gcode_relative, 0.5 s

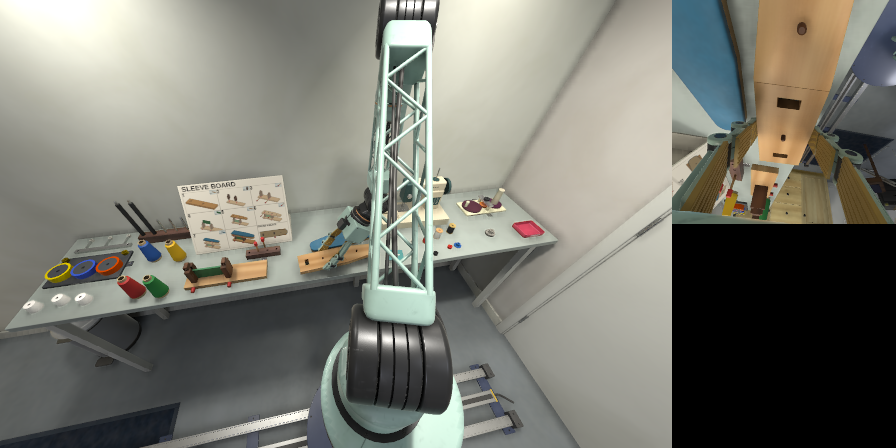R 433 -305 56, 36 46 -82, -79 61 0, 85. Base. Camera 30 145 850, 44 -56 -70, -79 -61 0

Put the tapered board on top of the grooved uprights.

G91 G1 X83.5 Y81.5 Z54.8 A0.7 B-0.4 C2.3 S73.9
